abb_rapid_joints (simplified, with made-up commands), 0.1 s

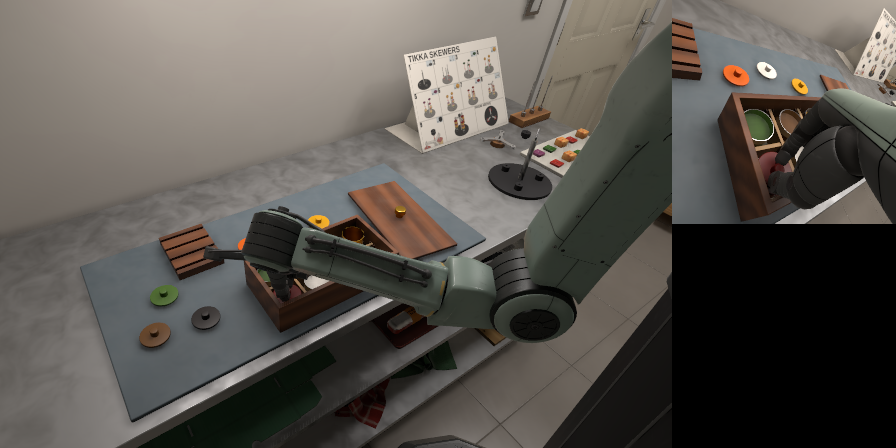R joints -12 3 99 -38 -101 85, 509 -35 80, 1 0 -100, 16 -99 0, 2, tips 19 41 148, 22 70 149, 9 54 75, -13 51 68. Torso joints 825. Base. Camera 255 468 704, 24 -73 -64, -93 -35 5
MoveAbsJ [-12.0,2.7,99.3,-37.8,-100.8,85.0], v10, fine, tool0;
g_MoveTo 2.1;
Set_thumb [19.3,41.0,147.8];
Set_index [21.6,70.0,149.2];
Set_middle [8.6,54.5,75.5];
Set_ring [-13.3,51.3,67.7];
Set_torso [825.3];
Set_base [0.0,0.0,0.0];

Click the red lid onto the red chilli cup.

MoveAbsJ [-11.9,2.7,99.8,-37.9,-101.3,84.3], v20, fine, tool0;
g_MoveTo 0.0;
Set_thumb [20.8,47.2,146.5];
Set_index [22.2,65.6,148.2];
Set_middle [8.6,54.5,75.4];
Set_ring [-13.3,50.6,67.3];
Set_base [0.1,0.0,0.0];
